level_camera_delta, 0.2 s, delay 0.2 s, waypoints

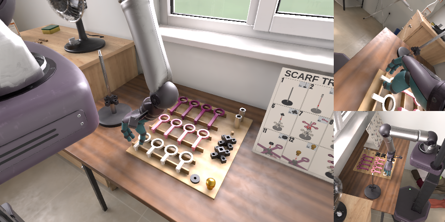R -122 501 494, -1 100 -3, -84 1 54, 30, tips 15 24 124, 24 69 125, 6 69 125, -10 40 66, -22 39 60. Base. Camera 563, -2 61 79, 100 3 0

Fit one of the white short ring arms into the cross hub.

R502514502500500500501t500500500i500500500r500500500l500500500 B500500500
